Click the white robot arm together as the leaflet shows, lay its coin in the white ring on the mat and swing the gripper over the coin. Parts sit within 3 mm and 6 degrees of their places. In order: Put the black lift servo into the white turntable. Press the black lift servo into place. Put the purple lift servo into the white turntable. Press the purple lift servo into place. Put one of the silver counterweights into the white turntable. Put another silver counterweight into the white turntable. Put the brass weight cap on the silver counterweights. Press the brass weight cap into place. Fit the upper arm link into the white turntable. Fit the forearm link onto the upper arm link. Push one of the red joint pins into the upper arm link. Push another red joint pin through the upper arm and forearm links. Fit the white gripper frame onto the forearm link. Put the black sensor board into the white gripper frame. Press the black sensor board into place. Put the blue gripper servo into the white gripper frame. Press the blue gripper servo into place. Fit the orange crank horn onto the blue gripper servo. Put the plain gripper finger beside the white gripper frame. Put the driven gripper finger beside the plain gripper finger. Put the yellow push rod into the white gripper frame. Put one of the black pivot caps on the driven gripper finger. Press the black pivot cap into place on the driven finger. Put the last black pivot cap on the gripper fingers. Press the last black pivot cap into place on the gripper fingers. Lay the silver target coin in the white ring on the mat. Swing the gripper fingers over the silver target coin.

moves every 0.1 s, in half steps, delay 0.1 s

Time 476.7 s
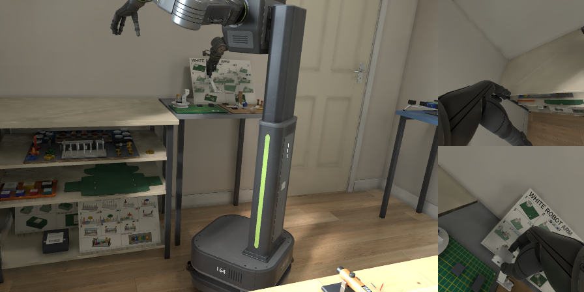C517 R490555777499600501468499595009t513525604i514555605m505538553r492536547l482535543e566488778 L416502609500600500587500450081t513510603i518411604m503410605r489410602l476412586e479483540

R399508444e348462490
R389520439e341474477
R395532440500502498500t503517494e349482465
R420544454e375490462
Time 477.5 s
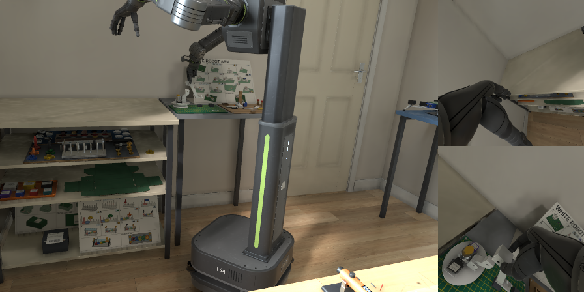C517 R464564764501600501469499595009t513525604i514555605m505538553r492536547l482535543e528481773 L415502609500600500587500450081t513510603i518411604m503410605r489410602l476412586e479483540

hold
hold
hold
hold
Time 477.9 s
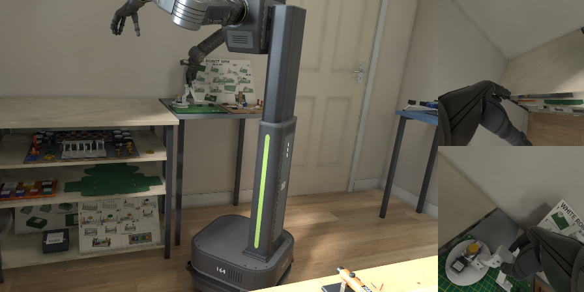C517 R464568763501600501469499595009t514525604i514555605m505538553r492536547l482535543e527483772 L416502609500600500587500450081t513510603i518411604m503410605r489410602l476412586e479483540

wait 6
R504498500502500500500
R504500498505500494500
R504500498507500491500
R502500498
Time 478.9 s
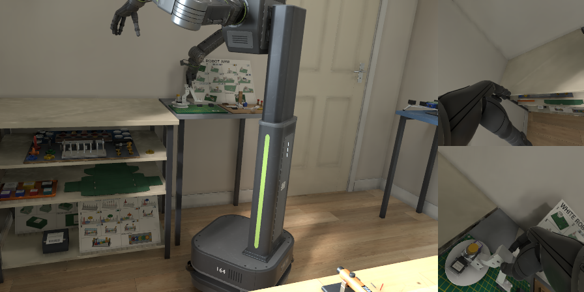C517 R464568763501600502469499595009t514525604i514555605m505538553r492536547l482535543e526483772 L416502609500600500587500450081t513510603i518411604m503410605r489410602l476412586e479483540

R502500500
R502504500502500498500
R502508500
R502512500
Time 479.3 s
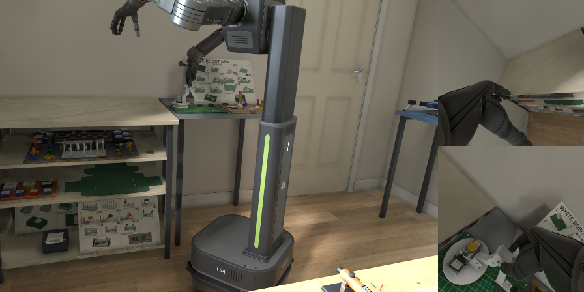C517 R464568763505600504469497595009t514525604i514555605m505538553r492536547l482535543e525483771 L416502609500600500587500450081t513510603i518411604m503410605r489410602l476412586e479483540

R502512500
R502512500
R502512500
R504512500
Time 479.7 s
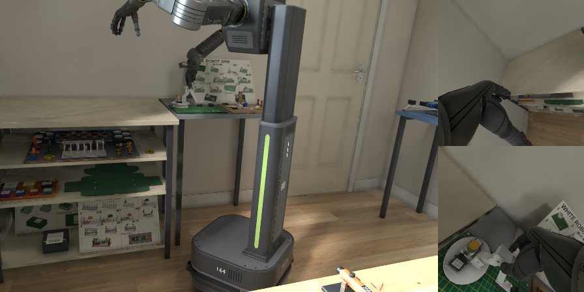C517 R464570763505600505469497595009t514525604i514555605m505538553r492536547l482535543e524485770 L416502609500600500587500450081t513510603i518411604m503410605r489410602l476412586e479483540

R504512500
R502512500
R502510500
R502508500
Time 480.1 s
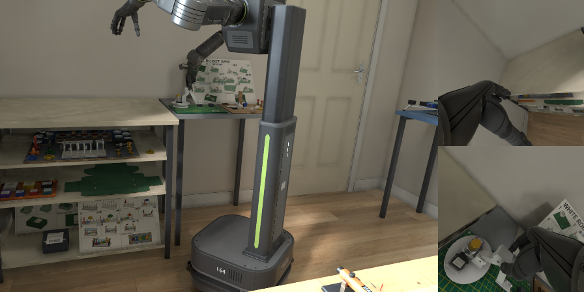C517 R464572763505600505469497595009t514525604i514555605m505538553r492536547l482535543e524486770 L416502609500600500587500450081t513510603i518411604m503410605r489410602l476412586e479483540

hold
hold
hold
hold
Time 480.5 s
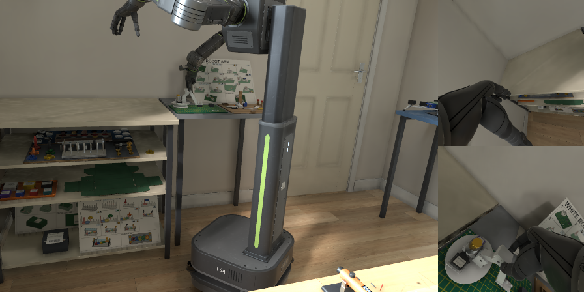C517 R464573763505600505469497595009t514525604i514555605m505538553r492536547l482535543e523487770 L416502609500600500587500450081t513510603i518411604m503410605r489410602l476412586e479483540

Rt503524490i503476489
R502502500t504527489i504473488
R502504500t504528488i504472487
R502508500
R502510500
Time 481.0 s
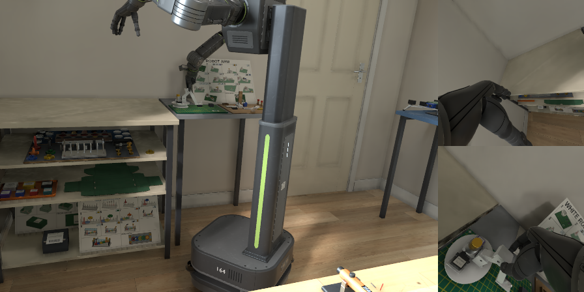C517 R464573763505600505469497595008t514525604i513554605m505538553r492536547l482535543e523487770 L416502609500600500587500450081t513510603i518411604m503410605r489410602l476412586e479483540

R502512500
R502514500
R502518500
R502520500
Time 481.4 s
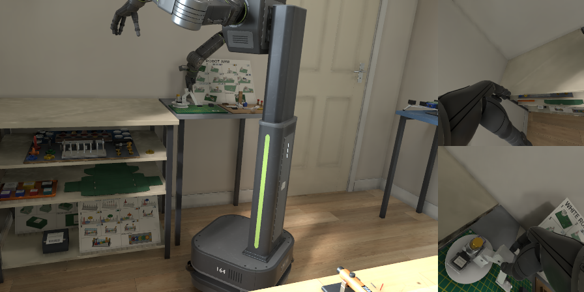C517 R464574763505600505469497595008t513526604i513554605m505538553r492536547l482535543e523487769 L416502608500600500587500450081t513510603i518411604m503410605r489410602l476412586e479483540

R504522502e491508493
R504524502t503527488
hold
hold
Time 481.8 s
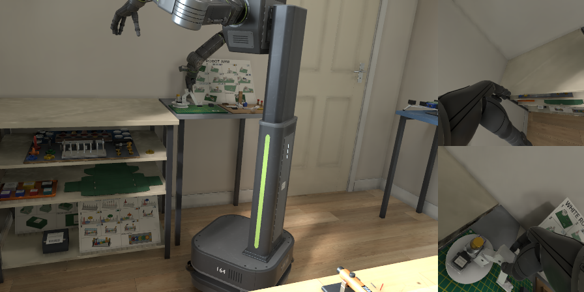C517 R464574763504600505469497595008t513526604i513554605m505538553r492536547l482535543e523487769 L416502608500600500587500450081t513510603i518411604m503410605r489410602l476412586e479482540

hold
R504518502
R504506502
R504494502
R504492502
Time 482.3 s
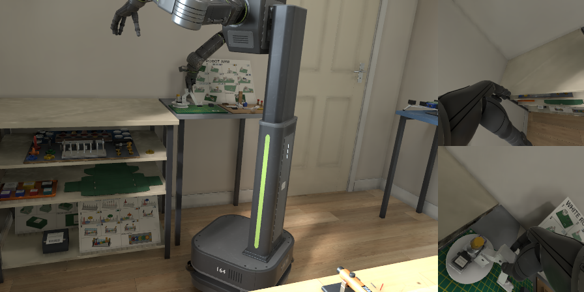C517 R464575763504600505469497595008t512526604i513555605m505538553r492536547l482535543e523487769 L416502608500600500587500450081t513510603i518411604m503410605r489410602l476412586e479482540

hold
R504494500
hold
hold
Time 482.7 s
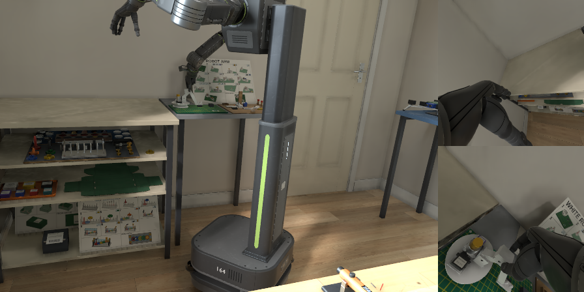C517 R464574763505600505469497595008t513525604i513554605m505538553r492536547l482535543e523487769 L415502609500600500587500450081t513510603i518411604m503410605r489410602l476412586e479483540

hold
R504498500
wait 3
Rt501518494i503483494
Rt500503499i500497499
Rt500499500i500501500
Rt500499500i500501500
Rt500498500i500501500
